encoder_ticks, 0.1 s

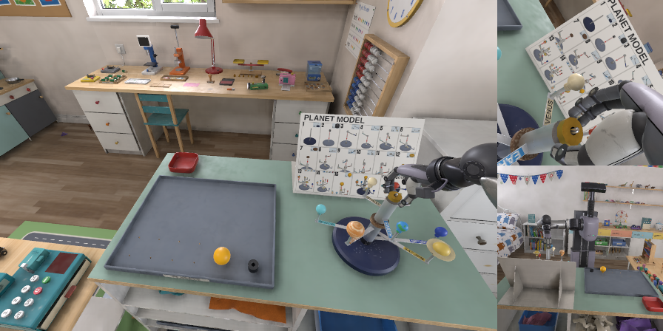R joints 117 98 81 106 -94 -72 8, 435 -417 1034, -1 0 -100, 100 1 -1, 32, tips 14 17 104, 20 61 105, 5 62 105, -8 34 49. Torso joints 757. Base. Head -8 41. Camera 133 -15 1438, 75 -10 -65, -14 -99 0
3377,3163,2972,3254,980,1225,2139,32,14,17,104,20,61,105,5,62,105,-8,34,49,757,0,0,2048,1957,2513

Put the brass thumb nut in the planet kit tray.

3362,3126,2973,3340,753,1104,2621,33,13,16,104,20,61,105,5,62,105,-8,34,53,757,0,0,2048,1957,2513
